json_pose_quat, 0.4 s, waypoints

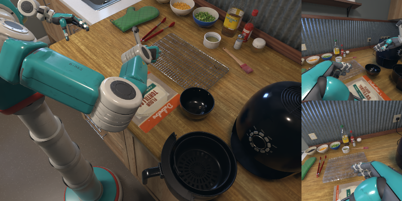R 381 -127 344, 25 82 -52, 87 -43 -25, 63, tips 10 -8 81, 14 69 82, 3 70 83, -8 70 80, -19 69 68. L 254 75 353, 0 -81 -58, -99 6 -9, 63, tips 10 8 81, 14 -69 82, 3 -70 83, -8 -70 80, -19 -69 68. Camera -5 -561 855, 41 43 -81, 73 -68 1
{"right": {"position": [0.381, -0.127, 0.344], "rotation": [0.346, -0.770, -0.410, -0.347], "gripper": 0.063, "thumb": [0.010, -0.008, 0.081], "index": [0.014, 0.069, 0.082], "middle": [0.003, 0.070, 0.083], "ring": [-0.008, 0.070, 0.080], "little": [-0.019, 0.069, 0.068]}, "left": {"position": [0.254, 0.075, 0.353], "rotation": [0.303, 0.594, -0.663, 0.342], "gripper": 0.063, "thumb": [0.010, 0.008, 0.081], "index": [0.014, -0.069, 0.082], "middle": [0.003, -0.070, 0.083], "ring": [-0.008, -0.070, 0.080], "little": [-0.019, -0.069, 0.068]}}

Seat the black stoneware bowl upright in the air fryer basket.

{"right": {"position": [0.424, -0.215, 0.392], "rotation": [-0.110, -0.766, -0.585, -0.242]}, "left": {"position": [0.253, 0.074, 0.353], "rotation": [0.303, 0.593, -0.663, 0.342]}}
